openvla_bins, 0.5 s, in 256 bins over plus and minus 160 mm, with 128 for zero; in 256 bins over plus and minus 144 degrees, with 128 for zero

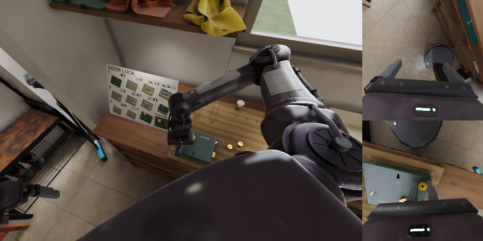R -3 130 663, 0 57 82, -100 -1 0, 22. L -409 234 364, 0 57 82, 86 -42 28, 110. Base. Head -30 56. Camera 698, 0 -56 -83

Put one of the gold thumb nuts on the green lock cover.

128 131 132 128 131 132 29 128 128 128 128 128 128 255 128 128 128 128 128
